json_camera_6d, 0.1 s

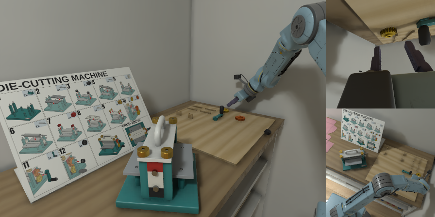R 358 -33 932, -48 54 69, -69 25 -68, 49. Base. Camera 336, -3 -95 -32
{"arm": {"position": [0.358, -0.033, 0.932], "rotation": [0.543, 0.802, -0.250, -0.688, 0.254, -0.680], "gripper": 0.049}, "base": [0.000, 0.000, 0.000]}

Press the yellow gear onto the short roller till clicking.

{"arm": {"position": [0.356, -0.027, 0.938], "rotation": [0.536, 0.808, -0.245, -0.690, 0.252, -0.678], "gripper": 0.049}, "base": [0.000, 0.000, 0.000]}
